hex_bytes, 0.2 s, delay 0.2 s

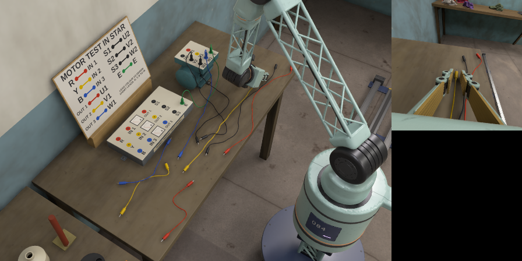R 299 1454 1482, 43 64 64, 83 0 -56, 24. Base. Camera 2281, 0 78 62, 100 1 0

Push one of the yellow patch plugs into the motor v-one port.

800800800800800800FF8800800800
